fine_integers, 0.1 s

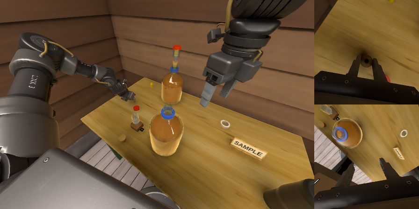R 396 -38 1135, 1 0 -100, 77 -64 1, 70. L 615 429 797, 50 -1 -86, -1 -100 0, 31. Base. Camera 126 30 1328, 66 26 -70, 37 -93 0
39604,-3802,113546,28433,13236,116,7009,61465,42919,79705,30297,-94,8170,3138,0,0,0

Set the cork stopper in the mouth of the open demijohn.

39600,-3810,113546,28432,13237,117,7009,61423,42816,81178,30250,-357,8155,38,5,0,-2
